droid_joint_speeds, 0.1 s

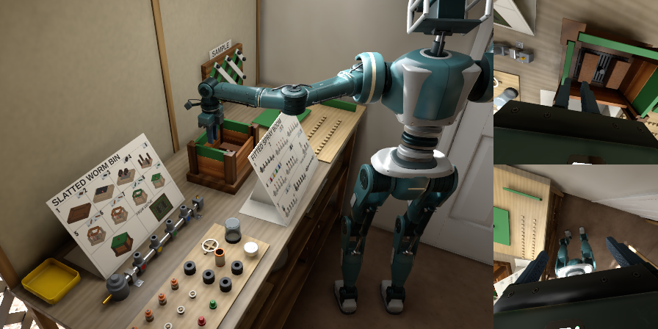R joints 143 25 -112 88 -43 96 -124, 404 -103 1332, 0 0 -100, 0 -100 0, 110. L joints 91 125 -90 58 -91 90 -2, -17 778 1055, -1 0 -100, 90 -43 -1, 20. Torso joints 491. Base. Camera -1241 632 1835, 80 1 -59, 1 -100 -1

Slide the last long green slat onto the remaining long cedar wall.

[0.00, 0.00, 0.00, -0.01, 0.00, 0.01, 0.00, 0.00, 0.00, 0.21, -0.02, 1.01, 0.02, 0.01, 0.80, 0.82, -0.002, 0.000, 0.000, 0.00]
